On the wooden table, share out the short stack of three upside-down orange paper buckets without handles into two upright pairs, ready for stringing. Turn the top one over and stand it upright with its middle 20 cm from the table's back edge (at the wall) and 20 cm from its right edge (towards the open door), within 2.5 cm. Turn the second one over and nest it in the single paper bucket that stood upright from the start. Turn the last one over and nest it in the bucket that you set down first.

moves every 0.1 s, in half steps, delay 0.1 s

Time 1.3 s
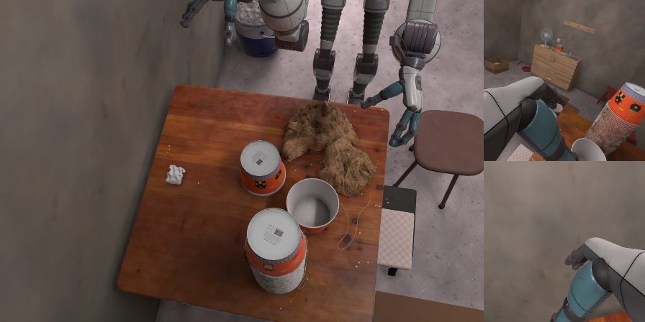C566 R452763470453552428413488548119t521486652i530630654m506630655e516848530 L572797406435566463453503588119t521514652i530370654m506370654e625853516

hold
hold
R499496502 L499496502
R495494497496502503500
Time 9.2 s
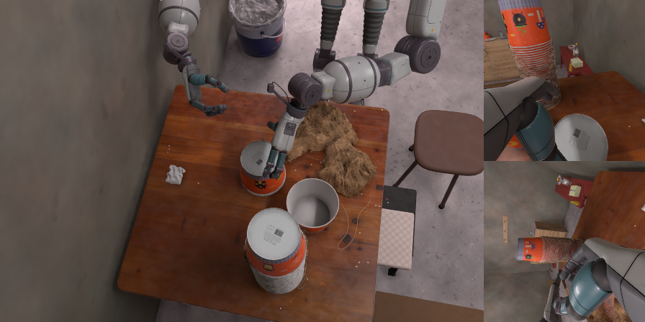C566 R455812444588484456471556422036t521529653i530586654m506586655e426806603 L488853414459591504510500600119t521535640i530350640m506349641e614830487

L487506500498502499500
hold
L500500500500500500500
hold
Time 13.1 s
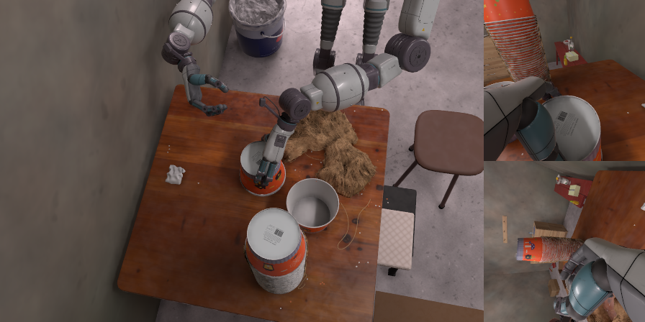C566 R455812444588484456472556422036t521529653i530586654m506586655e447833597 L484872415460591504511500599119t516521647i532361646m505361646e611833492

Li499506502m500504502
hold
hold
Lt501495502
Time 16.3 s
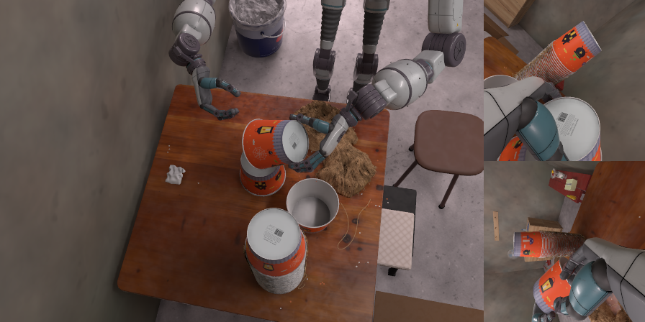C566 R468808436589489457472562427036t521529653i530586654m506586655e443829590 L512820405402514512507465593119t513516649i531366648m505366649e645842500

R549484469508498502500 L538494490517492538500i500503501m500502501
R549482469510498503500 L537494489515492537500i500504501m500503501
R549482469511500501500 L537496489515492537500
R549482469511500501500 L534496490515492537500
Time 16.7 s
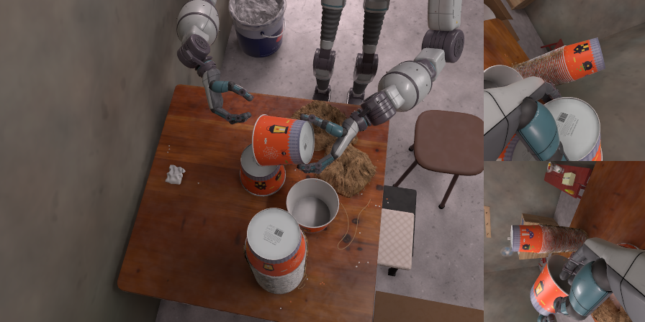C566 R478804429590493457472567431036t521529653i530586654m506586655e441826582 L520818403401487507512457590119t513516649i531368648m505367650e647847508

R546486471508498502500 L531496491514492534500t500497501
R537484474506498501500 L526494493513494529500
R527490482506500501500 L520496496508496520500e505510516
R517494488 L513498497506496514500e504506509
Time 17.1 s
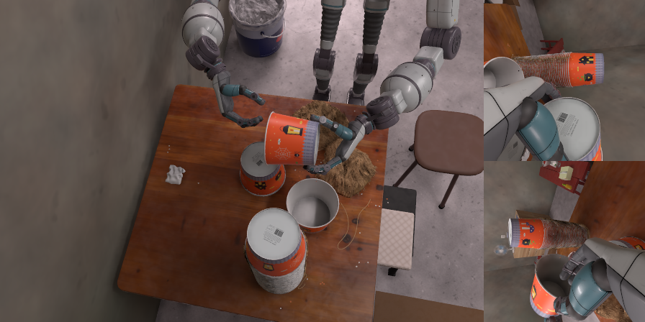C566 R486802424590495458473570434036t521529653i530586654m506586655e440824575 L526816401405468501517452586119t513516649i531368648m505367650e647850513

R507498495502500501500 Le502502505
R503500499
L500498500
hold
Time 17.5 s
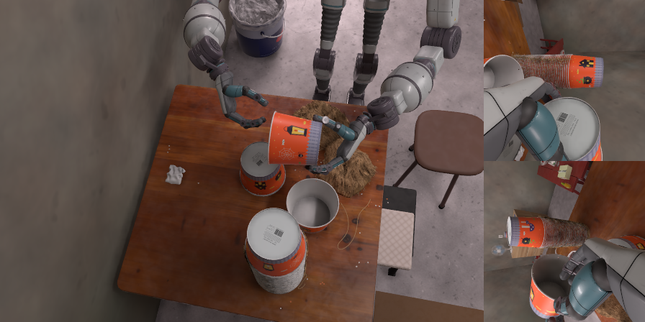C566 R487801424590496458472571435036t521529653i530586654m506586655e440824574 L527816401406465499517452586119t513515650i531368648m505367650e648851514

hold
R504498496
R511496492500498500500
R523496485
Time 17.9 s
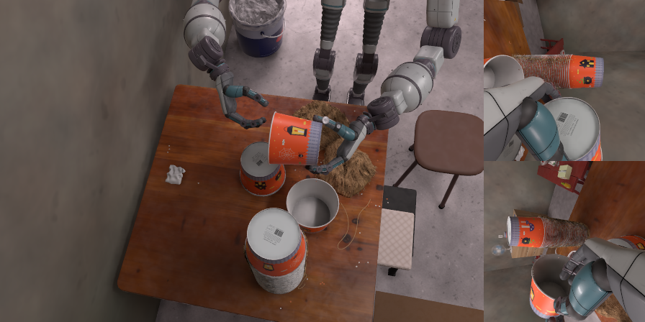C566 R487801423591496458472571435036t521529653i530586654m506586655e441824573 L527816401406465499517452586119t513515650i531368648m505367650e648851514

R533496483500498500500
R541498485
R542498487
R533498492
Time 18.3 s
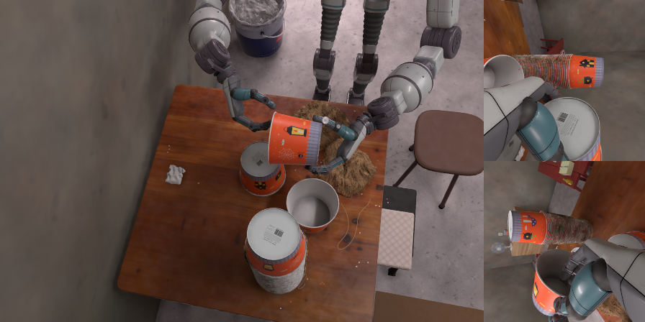C566 R495801420591496459473571434036t521529653i530586654m506586655e443825568 L527816401406465499517452586119t513514650i531368648m505367650e648851514

R522500495 L500500500
R510500498
R504500500
R500500500
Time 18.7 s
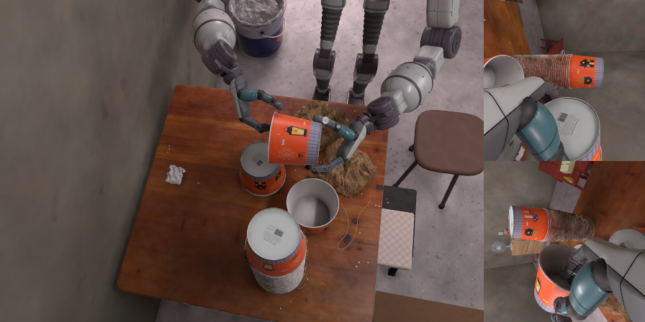C566 R498801419591496459473571434036t521529653i530586654m506586655e444826567 L527816401406465499517452586119t513514650i531368648m505367650e648851514

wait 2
Rt499504501i501496501m499496501
Rt501514497i502492498m500492497
Rt501514497m500492497
Rt502514497i501492498m500492497
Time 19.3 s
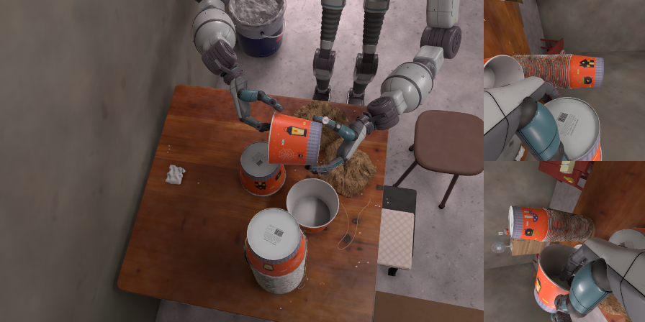C566 R498801419591496459473571434018t522540652i531579653m506579653e444826567 L527816401406465499517452586119t513514650i531368648m505368650e648851514

Rt502511498i500492498m500493497
Rt502510498i499492498m500493497
Rt502511497i499493497m501493496
Rt501512496i499493497m501493496 Li500503501
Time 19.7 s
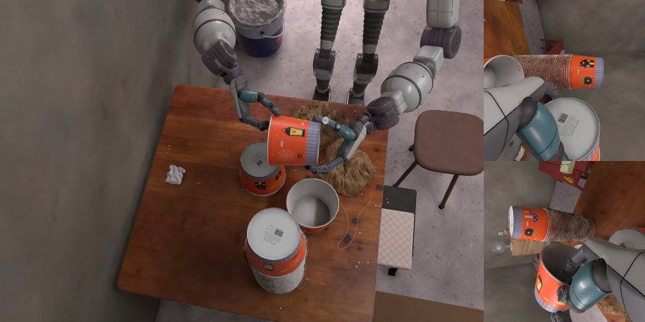C566 R498801419591496459473571434000t524551649i531570651m506571650e444826567 L527816401406465499517452586119t513514650i531368648m505368650e648851514

Rt501512495i499493497m501493496 Li500504501
Ri500493497m500493496
Ri500493497
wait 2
Rt501511496 Lt500499500i500502500m500502500
Lt500499500i500501500m500501500
Lt500499500i500501500m500501500
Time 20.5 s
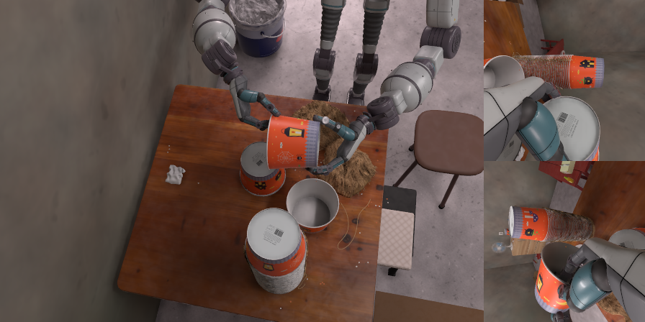C566 R498801419591496459473570434000t524552649i531568650m506569648e444826567 L527816401406465499517451586119t513516649i531365647m504364649e647851514

L502498501t500500499i500501500m500501500
R499500502501500503500 L507500499t500501500i499500500m500500499
R496500503 L513500497t500501499i500500499m500500499
R490500511504502509500 L531500495t501505497i500495496m500496496
R482502518507504517500 L553498493t504511494i500485490m501489493
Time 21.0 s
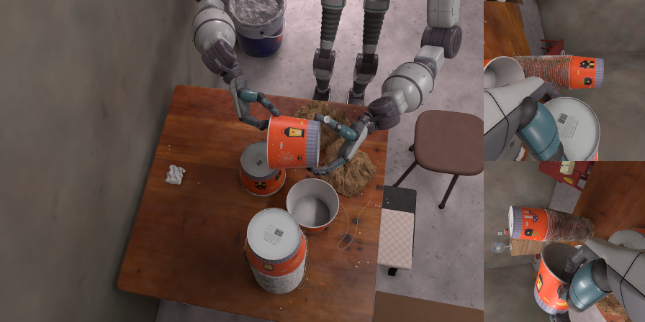C566 R498801419591497459472570435000t524552649i531569650m506569648e443825568 L528816401406465499517451586119t513518648i531365646m504363647e650850514

R474502530509506527500 L579492494503498499500t507514492i499483490m501487493
R469506536511508532500 L594486504507494495500t509509496i499489495m501492498
R466506541514510536500 L598476522512488488500t504504498m501499501
R465506543514510538500 L595464538519484485500t501502498i500500501
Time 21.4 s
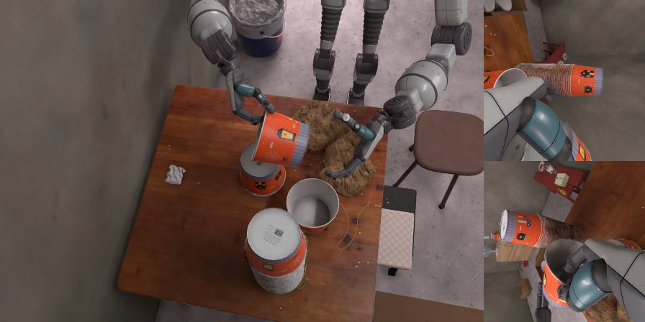C566 R492803425587518455456568441000t524552650i531570650m506567647e434816573 L545814400406468495513448584119t521530644i530348637m505351641e662850519

R463504542514510538500 L590458552522480482500t497500499i500502502
R463506539513508538500 L587456554524478483500t500500499m500500501
R465506539515508537500 L576460549521480484500i500502503
R467508539515510537500 L561466539518484487500i500502503
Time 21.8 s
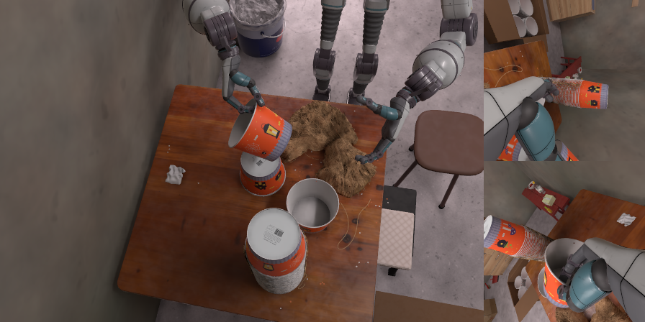C566 R484805434576544452435559452000t524552650i531570650m506567647e427806577 L563806409405481477494435576119t520531642i530349639m506352643e667853529

R465510539514510538500 L539478524512490490500i500503503
R467518539514510538500 L521488512507496495500i500503502
R468524538514510538500 Lt501500500
R468536538515510537500 L502498501500500500500
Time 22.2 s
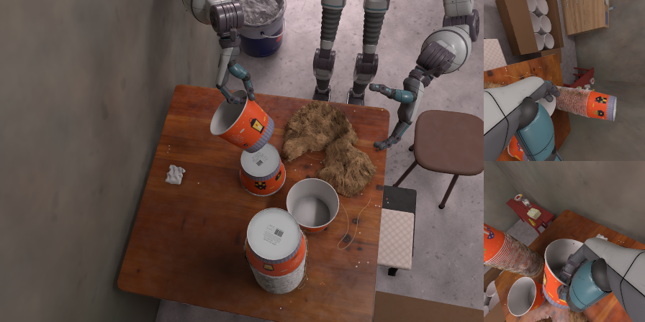C566 R476809442557566452418544462000t524552650i531570650m506567647e423799579 L571803413405489470485430570119t521531641i530352642m506352643e669853530

R468548538515508537500
R468556538515508537500
R470560539514510538500
R470564539514510538500
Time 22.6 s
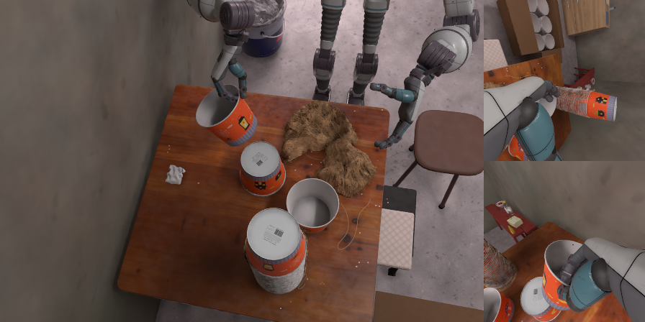C566 R468820450535583457407524472000t524552650i531570650m506567647e422797580 L571803413405489470485430570119t521531641i530353642m506352643e669853530

R471566537515510537500
R471570537515510537500
R474578534514510534500e508516497
R478590531514508531500
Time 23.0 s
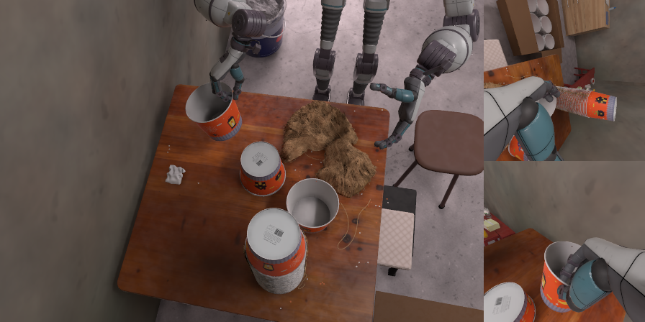C566 R462831457513592463402505479000t524552650i531570650m506567647e422798581 L571803413405489470485430570119t521531641i530353642m506352643e669853530

R478600527511506528500
R480608526510506525500
R481600524508506524500e520536501
R486590520507506521500e518532495
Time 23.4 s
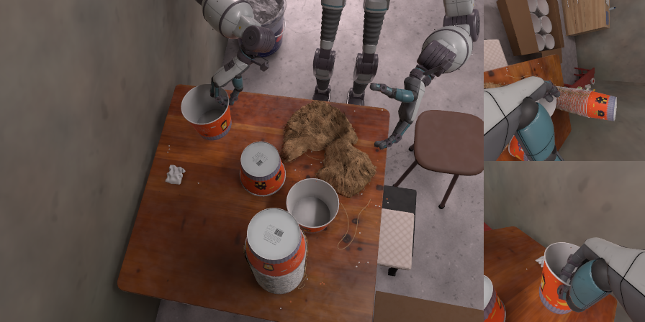C566 R455853464490595471402485484000t524552650i531570650m506568647e426806581 L571803413405489470485430570119t521531641i530353642m506352643e669853530

R488564514505504516500
R493542510504504509500
R497518505 L500498500
R501508503
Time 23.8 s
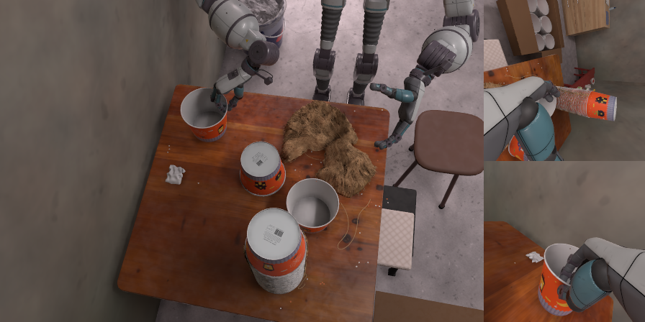C566 R453865467481595474404477486000t524552650i531570650m506568647e428809581 L571803413405489470485430570119t521531641i530353642m506352643e669853530

hold
hold
R502506496
R501512494501500498500
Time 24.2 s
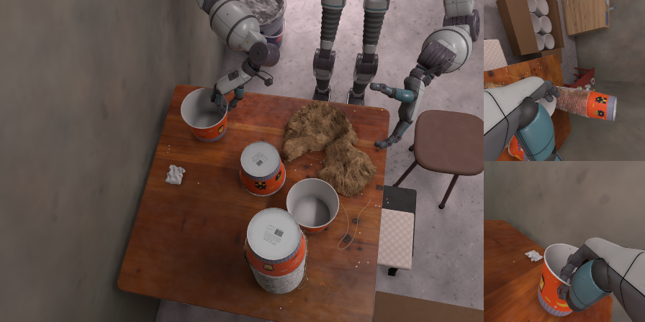C566 R453866467480595475404476486000t524552650i531570650m506568647e429810581 L571803413405489470485430570119t521531641i530353642m506352643e669853530

R502520492502500496500
R501524489502500496500
R500526491502500496500
R501524494
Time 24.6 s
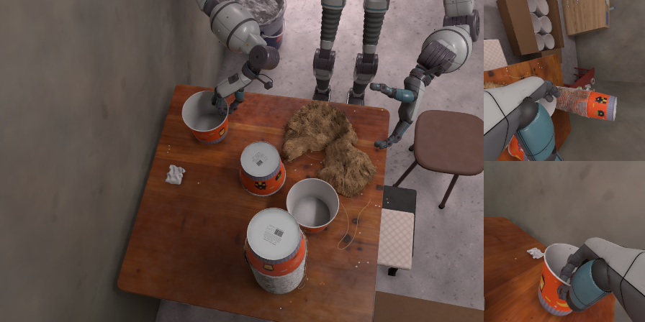C566 R453870465483595476403479486000t524552650i531570650m506568647e430812580 L571803413405489470485430570119t521531641i530353642m506352643e669853530

R501518498
R501512498
R500506500
hold
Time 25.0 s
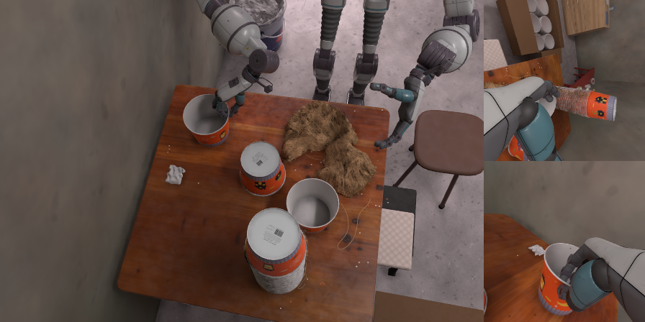C566 R453873465483596476403479486000t524552649i531569650m506567647e431813580 L571802414405489470486430570119t521531641i530353642m506352643e669853530

hold
hold
Rt498493501i500504500m500504500
Rt498488503i499504500
Rt499488503m501504500
